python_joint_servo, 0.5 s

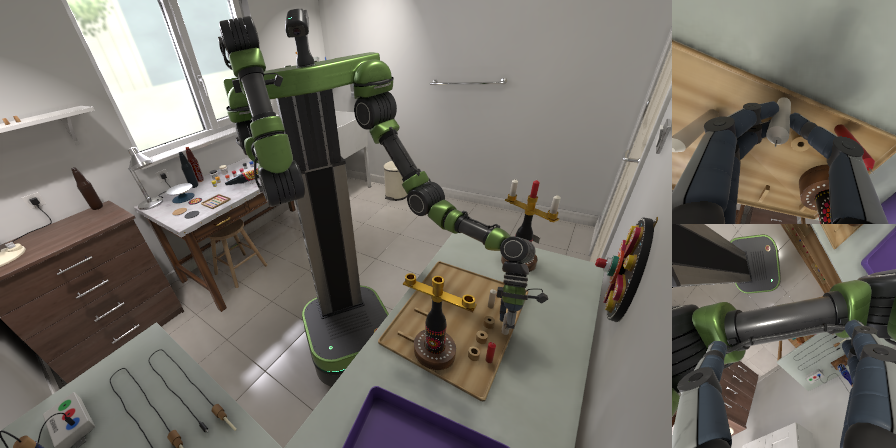R joints -5 78 127 -3 115 2, 276 -198 1448, 0 0 -100, 100 0 0, 126, tips 0 -75 146, 12 74 147, -12 74 147. L joints 18 36 53 35 -68 117, 700 367 833, 0 0 -100, 80 -61 0, 9, tips 0 13 144, 12 -14 146, -12 -13 146. Torso joints 643. Base. Camera 1209 -219 1662, -83 17 -53, 28 95 -13
right.servo_j([-0.082, 1.369, 2.216, -0.058, 2.001, 0.039])
right.gripper.move(0.126)
right.move_thumb(0.000, -0.075, 0.146)
right.move_index(0.012, 0.074, 0.147)
right.move_middle(-0.012, 0.074, 0.147)
left.servo_j([0.323, 0.621, 0.933, 0.608, -1.185, 2.039])
left.gripper.move(0.009)
left.move_thumb(0.000, 0.013, 0.144)
left.move_index(0.012, -0.014, 0.146)
left.move_middle(-0.012, -0.013, 0.146)
torso.move(0.643)
base.move(0.000, 0.000, 0.000)

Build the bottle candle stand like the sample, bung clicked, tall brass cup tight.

left.servo_j([0.246, 0.542, 1.363, 0.587, -1.511, 2.184])
left.gripper.move(0.000)
left.move_thumb(0.000, -0.006, 0.135)
left.move_index(0.012, 0.001, 0.139)
left.move_middle(-0.012, 0.003, 0.139)
